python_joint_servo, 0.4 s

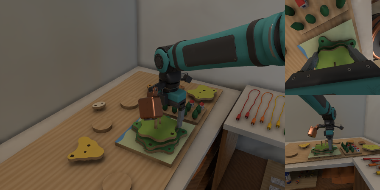R joints 5 8 105 0 67 -109, 710 -52 22, 0 0 -100, -97 -25 0, 94. Camera 184 407 503, 73 -49 -49, -56 -83 -1
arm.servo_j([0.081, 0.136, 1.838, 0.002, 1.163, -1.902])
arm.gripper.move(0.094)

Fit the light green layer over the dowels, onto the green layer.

arm.servo_j([0.082, 0.140, 1.847, 0.003, 1.151, -1.904])
arm.gripper.move(0.084)
